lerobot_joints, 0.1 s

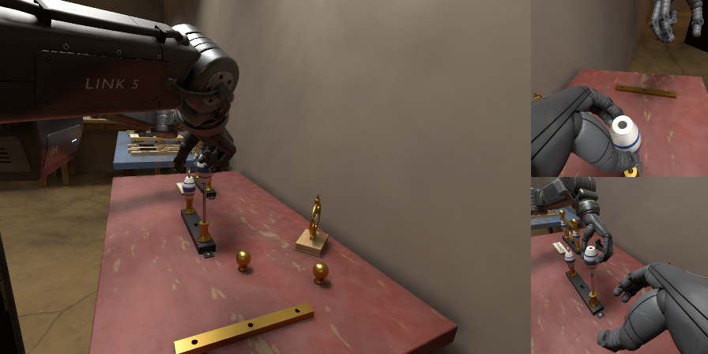R joints 112 86 -105 125 127 -57 3, 372 -209 276, -35 44 -83, 78 63 0, 46, tips 12 10 105, 20 68 105, 5 69 105, -9 34 55, -18 32 50. L joints 67 36 -63 114 89 -67 35, 418 -14 224, -44 -30 -85, -67 74 9, 33, tips 10 -13 105, 19 -58 105, 3 -59 103, -8 -34 56, -18 -33 50. Torso joints 719. Camera 336 -674 386, 33 91 -27, 94 -32 7
{"right_j1.pos": 111.7, "right_j2.pos": 86.1, "right_j3.pos": -105.0, "right_j4.pos": 125.2, "right_j5.pos": 127.3, "right_j6.pos": -56.6, "right_j7.pos": 3.0, "right_grip.pos": 58, "right_thumb_x.pos": 12.4, "right_thumb_y.pos": 9.7, "right_thumb_z.pos": 104.6, "right_index_x.pos": 20.0, "right_index_y.pos": 68.5, "right_index_z.pos": 105.3, "right_middle_x.pos": 4.9, "right_middle_y.pos": 69.0, "right_middle_z.pos": 104.9, "right_ring_x.pos": -8.5, "right_ring_y.pos": 34.1, "right_ring_z.pos": 55.3, "right_little_x.pos": -17.5, "right_little_y.pos": 32.4, "right_little_z.pos": 49.7, "left_j1.pos": 67.0, "left_j2.pos": 36.3, "left_j3.pos": -62.9, "left_j4.pos": 113.5, "left_j5.pos": 88.6, "left_j6.pos": -66.8, "left_j7.pos": 34.6, "left_grip.pos": 41, "left_thumb_x.pos": 9.6, "left_thumb_y.pos": -12.9, "left_thumb_z.pos": 104.9, "left_index_x.pos": 19.3, "left_index_y.pos": -58.3, "left_index_z.pos": 105.2, "left_middle_x.pos": 3.5, "left_middle_y.pos": -58.8, "left_middle_z.pos": 102.8, "left_ring_x.pos": -8.3, "left_ring_y.pos": -33.7, "left_ring_z.pos": 55.5, "left_little_x.pos": -17.9, "left_little_y.pos": -33.0, "left_little_z.pos": 50.3, "t1.pos": 719.1}

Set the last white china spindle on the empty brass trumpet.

{"right_j1.pos": 111.7, "right_j2.pos": 86.1, "right_j3.pos": -105.0, "right_j4.pos": 125.2, "right_j5.pos": 127.3, "right_j6.pos": -56.6, "right_j7.pos": 3.0, "right_grip.pos": 57, "right_thumb_x.pos": 13.0, "right_thumb_y.pos": 9.1, "right_thumb_z.pos": 104.4, "right_index_x.pos": 20.4, "right_index_y.pos": 68.0, "right_index_z.pos": 105.0, "right_middle_x.pos": 4.7, "right_middle_y.pos": 69.4, "right_middle_z.pos": 105.1, "right_ring_x.pos": -8.6, "right_ring_y.pos": 33.7, "right_ring_z.pos": 55.6, "right_little_x.pos": -17.2, "right_little_y.pos": 32.4, "right_little_z.pos": 49.5, "left_j1.pos": 66.7, "left_j2.pos": 36.4, "left_j3.pos": -63.0, "left_j4.pos": 113.5, "left_j5.pos": 88.6, "left_j6.pos": -66.6, "left_j7.pos": 34.3, "left_grip.pos": 23, "left_thumb_x.pos": 10.5, "left_thumb_y.pos": -23.5, "left_thumb_z.pos": 103.8, "left_index_x.pos": 18.8, "left_index_y.pos": -54.7, "left_index_z.pos": 104.4, "left_middle_x.pos": 3.8, "left_middle_y.pos": -53.7, "left_middle_z.pos": 101.2, "left_ring_x.pos": -8.4, "left_ring_y.pos": -33.8, "left_ring_z.pos": 54.8, "left_little_x.pos": -17.5, "left_little_y.pos": -32.2, "left_little_z.pos": 50.4, "t1.pos": 719.2}
